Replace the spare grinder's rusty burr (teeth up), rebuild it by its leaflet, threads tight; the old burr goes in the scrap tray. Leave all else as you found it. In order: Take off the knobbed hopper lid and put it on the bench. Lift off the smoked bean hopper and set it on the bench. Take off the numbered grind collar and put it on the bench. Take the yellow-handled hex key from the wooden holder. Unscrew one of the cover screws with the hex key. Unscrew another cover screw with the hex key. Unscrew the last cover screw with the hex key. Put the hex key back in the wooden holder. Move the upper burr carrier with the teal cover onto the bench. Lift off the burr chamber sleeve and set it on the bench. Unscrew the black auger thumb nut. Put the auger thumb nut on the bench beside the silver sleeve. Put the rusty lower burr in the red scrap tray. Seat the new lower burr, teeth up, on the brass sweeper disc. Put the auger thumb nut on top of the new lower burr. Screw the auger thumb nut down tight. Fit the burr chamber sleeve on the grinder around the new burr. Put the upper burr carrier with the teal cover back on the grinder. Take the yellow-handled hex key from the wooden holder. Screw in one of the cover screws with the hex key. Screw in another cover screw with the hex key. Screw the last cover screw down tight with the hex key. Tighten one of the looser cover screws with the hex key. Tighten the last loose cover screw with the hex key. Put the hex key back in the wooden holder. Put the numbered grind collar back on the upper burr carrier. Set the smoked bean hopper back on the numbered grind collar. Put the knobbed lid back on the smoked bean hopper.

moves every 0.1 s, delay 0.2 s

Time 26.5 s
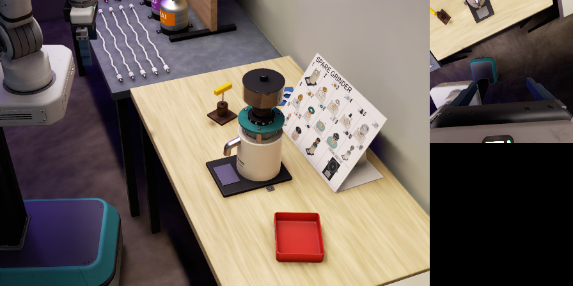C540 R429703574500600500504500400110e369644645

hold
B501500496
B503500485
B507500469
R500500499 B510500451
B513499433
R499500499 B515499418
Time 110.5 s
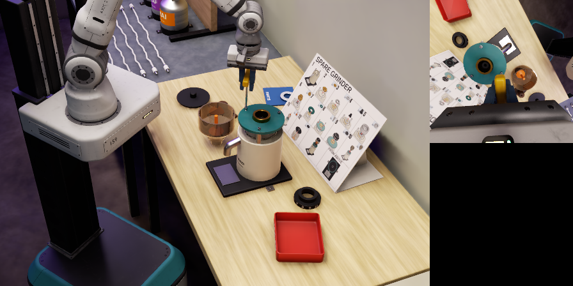C540 R527765623499600501405499531016e454650621

R499501499499523500500
R500501499499509500500
hold
hold
R500501499499487500500
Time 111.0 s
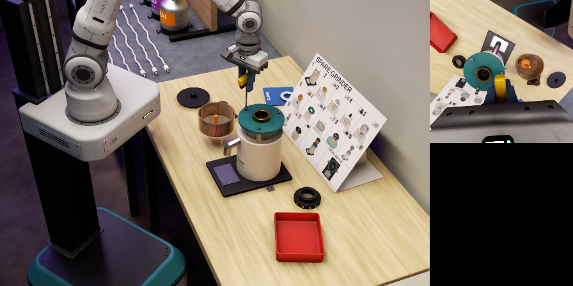C540 R527765623500600501422499563016e453650621

R500501498499474500500
R501501498499469500500
R501501498499469500500
R501501499499469500500
R500501499499469500500
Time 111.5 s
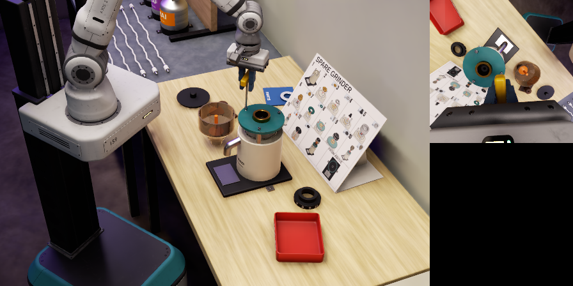C540 R527765623499600501405499532016e453650621

R500501499499469500500
R501501499499469500500
R501501499500469500500
R501501499500469500500
R501501499499469499500
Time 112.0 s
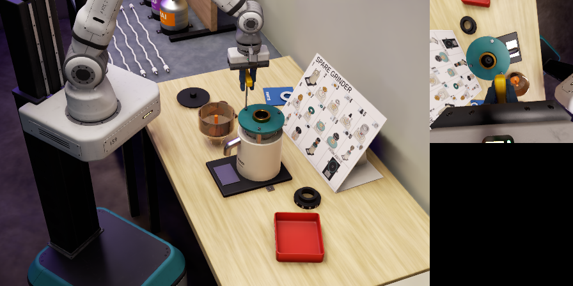C540 R527765623499600501404500471016e454650621

R501501499499468499500
R501501499499468500500
R501501499499469500500
R501501499499469500500
R500501499499471499500
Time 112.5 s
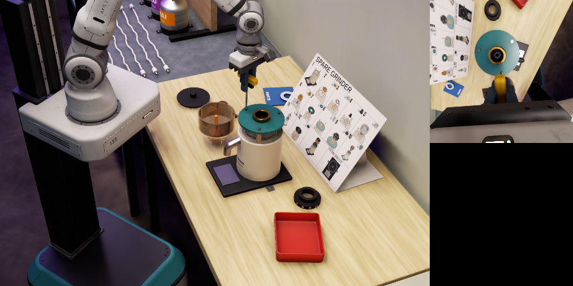C540 R527765623499600501431500428016e454650621

R500501499499481499500
hold
hold
hold
R500500499
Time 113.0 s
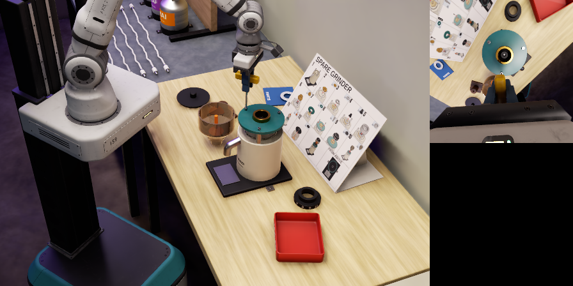C540 R527765623500600501458501409016e454650621

R500499500
R500496500
R501494500500502500500
R505493499500513500500
R509495498500526500500
R513497498500538500500
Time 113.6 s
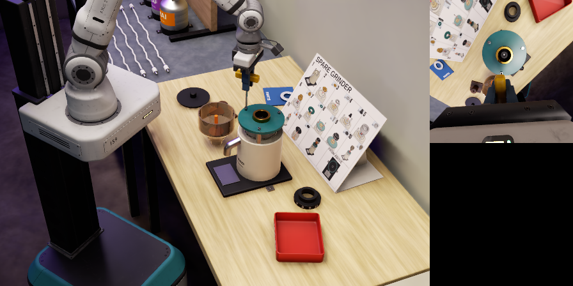C540 R528764623500600500457500410016e453650621

R515499497500546500500
R516500497500549500500
R516500497500550500500
R516500497500550500500
R516500497500550500500
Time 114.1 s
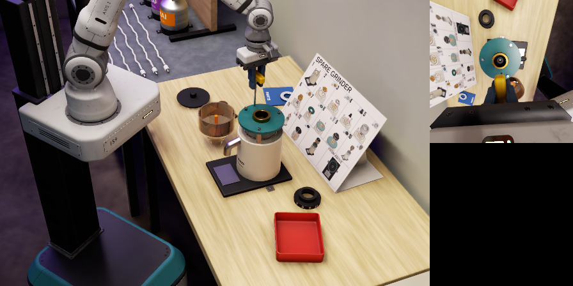C540 R534763622500600500409500458016e458652621

R516500497500550499500
R516500497500550499500
R516500498500550500500
R516500498501550500500
R516500497500548500500
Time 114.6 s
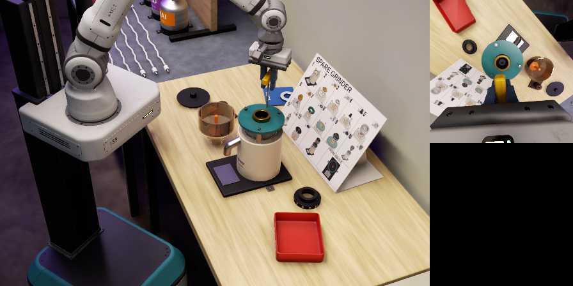C540 R544763620500600500417500556016e465656620

R514500497500544500500
R510503499500531499500
R505507500500516499500
R501505500500506500500
hold
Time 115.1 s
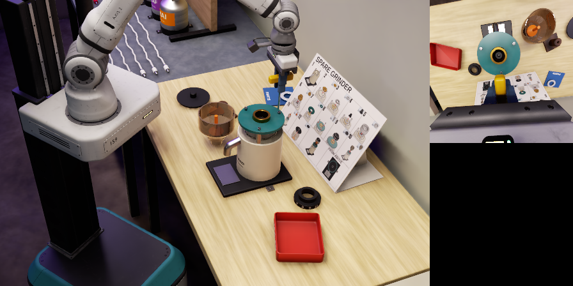C540 R551764619500600500475500597016e470660620

hold
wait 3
R500500500
R500503500
R500506500
R500505500
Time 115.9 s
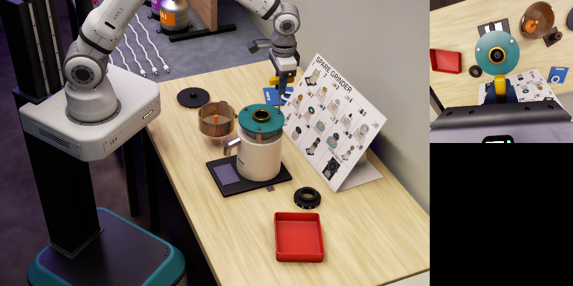C540 R551765619500600500478500598016e471660620

hold
hold
R500503500500477500500
R500502499499454500500
R500503499499444500500
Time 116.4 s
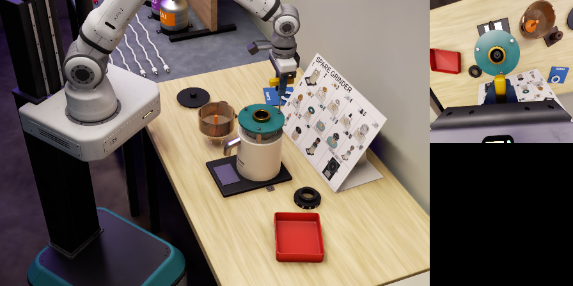C540 R551766619500600500466500594016e471660620

R501502499500443500500
R501502499500443500500
R501500499500444500500
R501500500499444500500
R501500500499444500500
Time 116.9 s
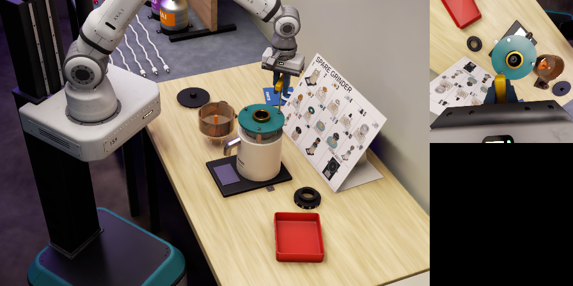C540 R551766619500600501402500519016e472660620

R501500500500444500500
R501500500500444500500
R501500501500443500500
R501500501499443500500
R500500501500444500500
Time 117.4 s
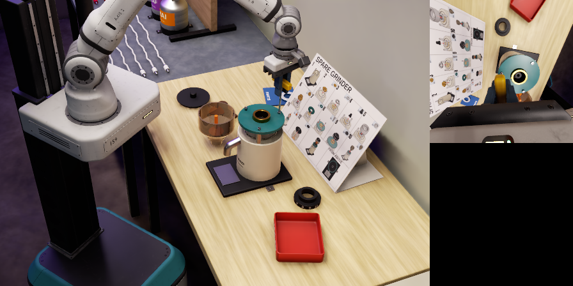C540 R552766619500600501426500432016e472661620

R500501501500444500500
R500501501500444499500
R500501501500444500500
R500501501500444500500
R499501501500443500500
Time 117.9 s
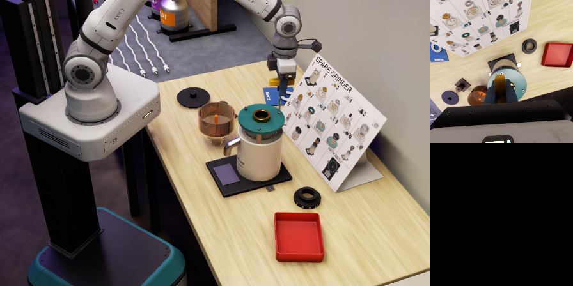C540 R552766620500600500531500405016e472661620

R499501501500443499500
R499501501500444500500
R499501501500444500500
R499501500500444500500
R498501500500444499500
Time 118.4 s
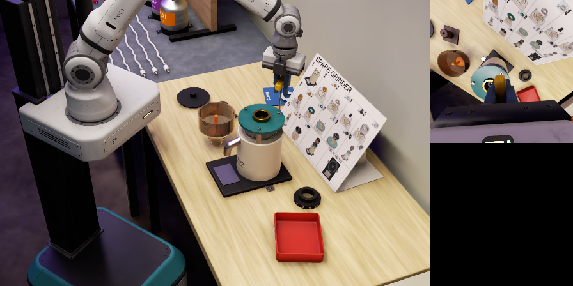C540 R552766620499600500595501469016e472661620

R499501500500444500500
R499501500500443500500
R499501499500443500500
R499501499500444500500
R499501499500448500500
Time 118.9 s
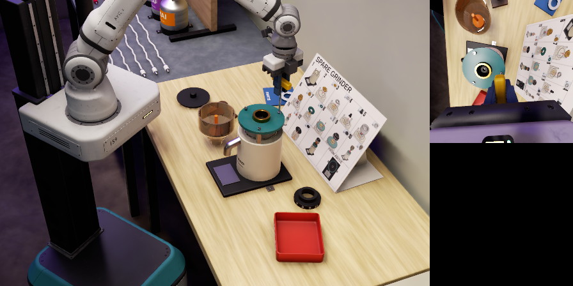C540 R551766620500600500575500567016e472660620

R499501500500467500500
R499501500500487500500
hold
R500501500
hold
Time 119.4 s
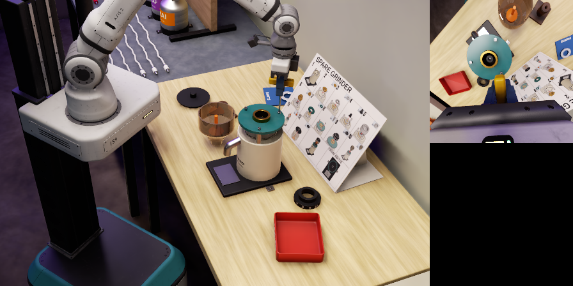C540 R551766620500600500523500597016e471660620

R500497500
R500495500500505500500
R500495501500524500500
R500497501500543500500
R501499501500553500500
R501500501500555500500
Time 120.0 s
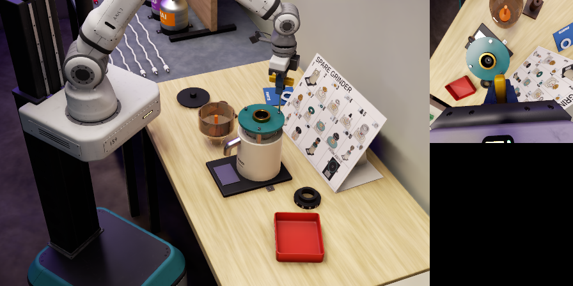C540 R551765620500600500545500589016e471660620

R501500501500555500500
R501499500500555500500
R501499500500555500500
R501500500500555500500
R500500500500556500500
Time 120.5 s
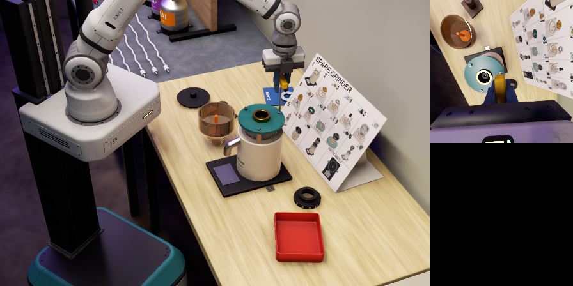C540 R552765620500600500600500499016e471660620

R500500499501556500500
R500500499501555500500
R501500499500555501500
R501500500500555501500
R500500500500555500500
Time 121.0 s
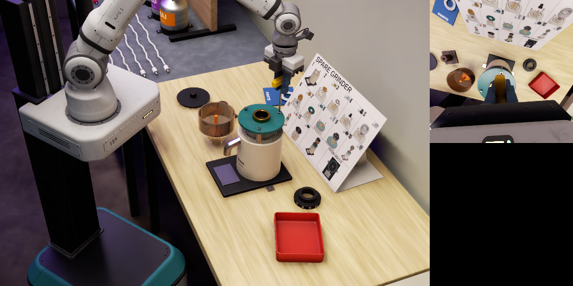C540 R552765620500600500560500420016e471660620

R500499499500556500500
R500499498500556500500
R500500499500555500500
R499500499500555500500
R499500499500555500500
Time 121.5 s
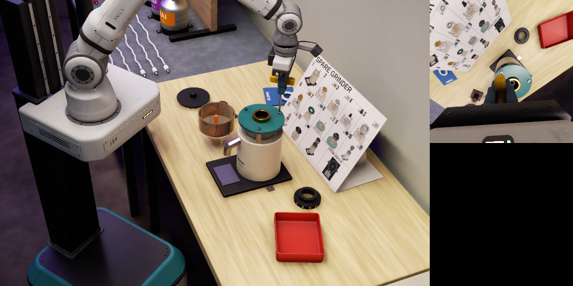C540 R552765619499600500462500407016e472660620

R499500499500555500500
R499500500500556500500
R499499500500556499500
R498499500500555499500
R498500500500555500500
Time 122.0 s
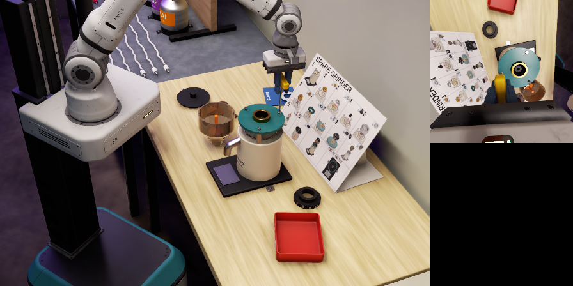C540 R552765619500600500400500494016e471660620

R499500501500555500500
R500500501500552500500
R499502500500533500500
R499505500500508500500
R500504500500479500500
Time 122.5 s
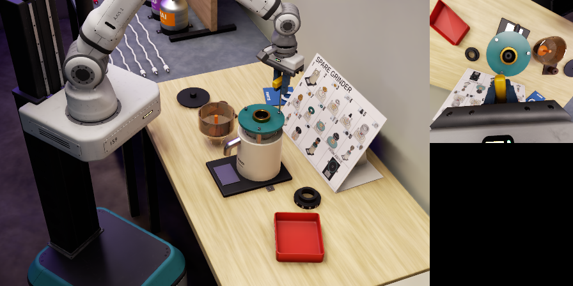C540 R551765619500600500431500572016e471660620

R501502499500457500500
R501500499500447500500
R501500500500445500500
R501500500500445500500
R501500500500445500500
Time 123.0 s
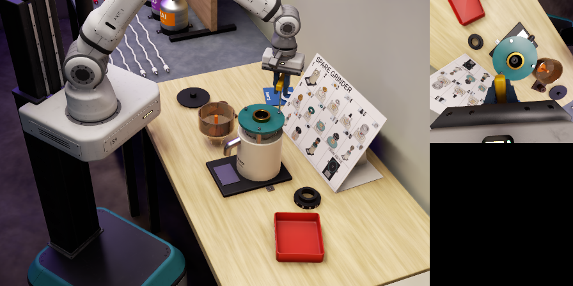C540 R552766619500600500401500512016e472660620

R501500500500445500500
R501500501500444500500
R501500501500444500500
R500500501500445499500
R500500501500445499500
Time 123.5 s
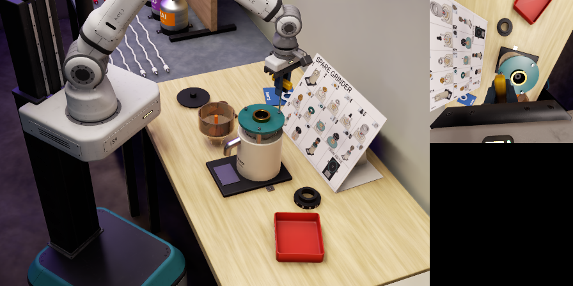C540 R552766619499600500439500421016e472661620

R500500501500445500500
R500500501499445500500
R500501501500445500500
R500501501500444500500
R500501501500444500500
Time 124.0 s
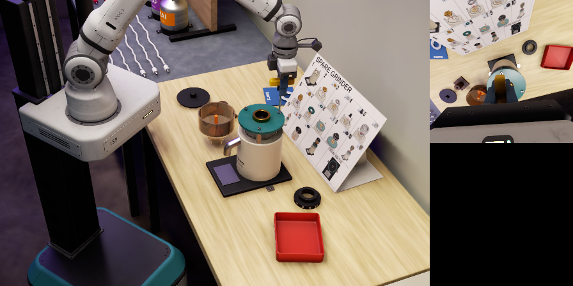C540 R552766620500600500535500406016e472661620

R499501501500445500500
R499501501500445499500
R499501500500444500500
R499501500500444500500
R499501500500445500500
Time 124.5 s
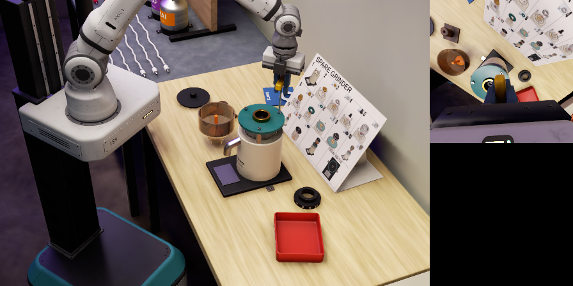C540 R552766620500600500596500471016e472661620

R499501500500445500500
R499501500500445500500
R499501499500445500500
R499501499500445499500
R499501499500448500500
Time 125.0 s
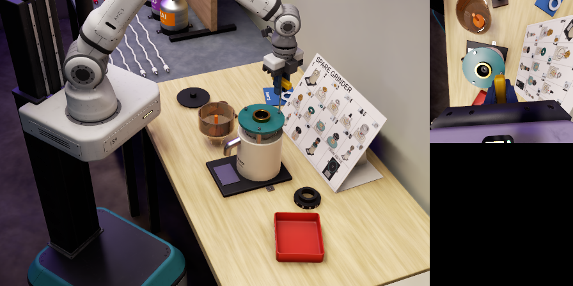C540 R551766620499600500567500574016e472660620

R500501499500467500500
R500501500500488500500
hold
hold
R500497500
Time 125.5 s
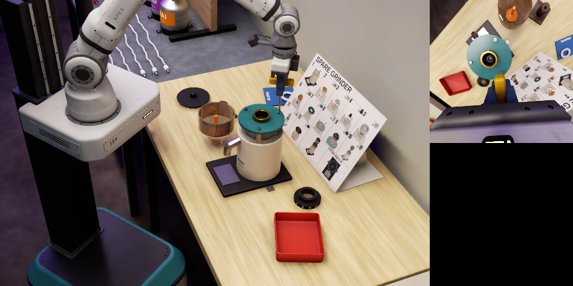C540 R551766620500600500523500597016e471660620

R500494500500504500500
R500495500500523500500
R500498501500543500500
R501499501500553500500
R501499501500555500500
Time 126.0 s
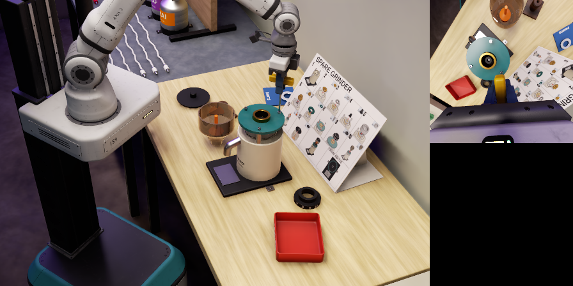C540 R551765620500600500553500585016e471660620

R501500501500555500500
R501500501500555500500
R501500500500556500500
R500500500500556500500
R500500499500555500500
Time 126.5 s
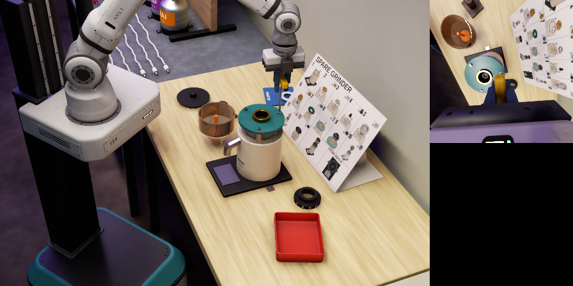C540 R552764620500600500600500509016e471660620

R501500499500555500500
R501500499501555500500
R501500500501555500500
R500499499500555500500
R500499499500556500500
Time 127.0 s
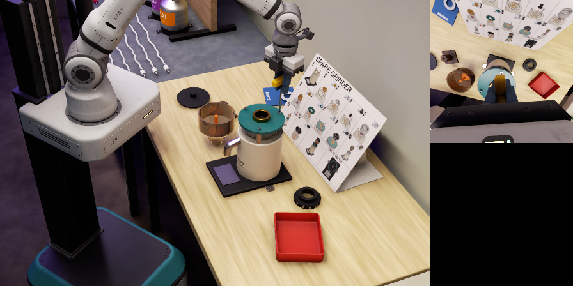C540 R552765620500600500560500420016e471660620

R500500499500556500500
R500500499500555500500
R500500499500555500500
R499499499501555500500
R499499499501555500500
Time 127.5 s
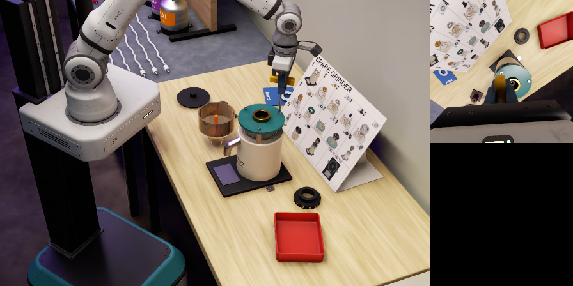C540 R552765619500600500463500407016e471660620

R499500500500556500500
R499500500500556500500
R499500500500555500500
R498499500500555500500
R498500500500555500500
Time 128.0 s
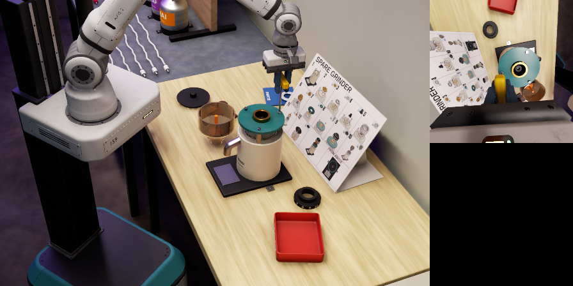C540 R552764619500600500400500494016e471660620

R499500501500555500500
R500500500500552500500
R500502500500533500500
R499505500500508500500
R500504500500479500500
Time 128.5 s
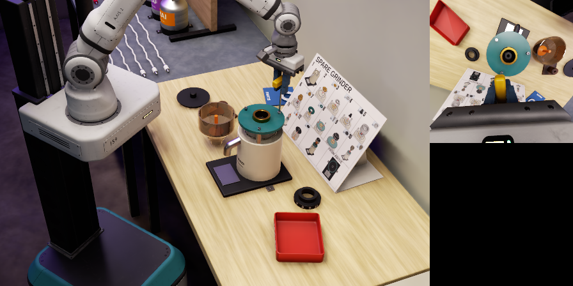C540 R551765619500600500431500572016e471660620

R501502500500457500500
R501500500500447500500
R501500499500445500500
R501500500500445500500
R501500500500445500500
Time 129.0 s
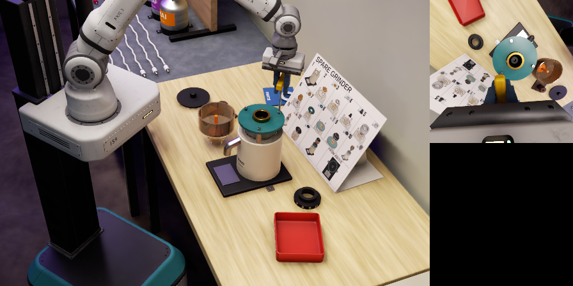C540 R552766619500600500402500522016e472660620

R501500500500445499500
R501500500500445500500
R501500501500444500500
R501500501500444500500
R500500501500445499500
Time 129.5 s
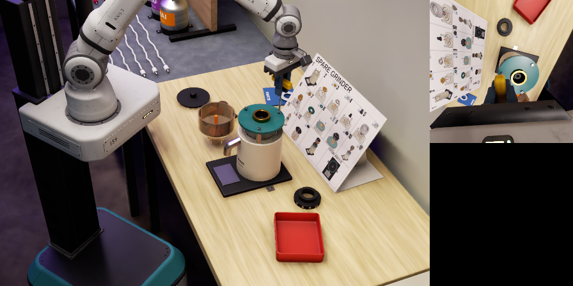C540 R552766619499600500430500428016e472661620

R500500501500445499500
R500500501500445500500
R500500501500445500500
R500500501500444500500
R499500501500444499500
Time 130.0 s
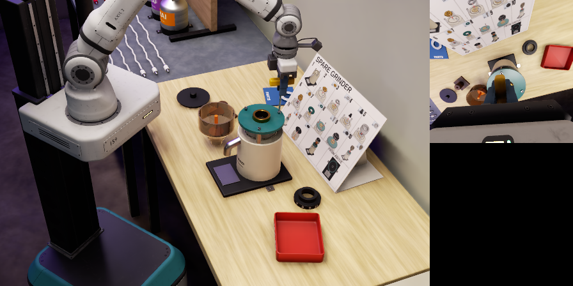C540 R552766620499600500525501403016e472661620

R499500501500445499500
R499500501500445500500
R499501501500445500500
R499501500500445500500
R499501500500444500500
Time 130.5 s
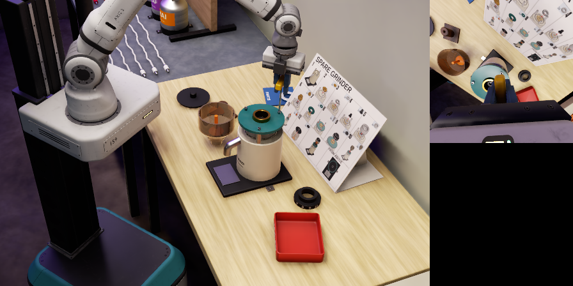C540 R552766620499600500596501471016e472661620

R499501500500444500500
R499501500500445500500
R499501499500445500500
R499501499500445500500
R499501499500448500500
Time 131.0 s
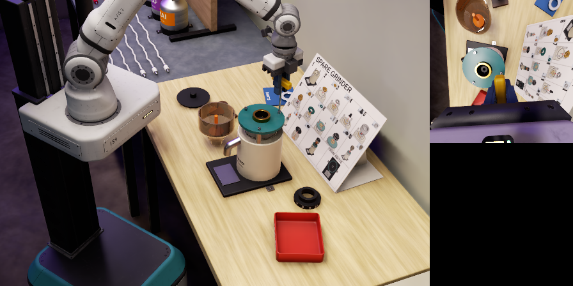C540 R551766620500600500574500567016e471660620

R499501499500467500500
R500501500500488500500
hold
hold
R500497500
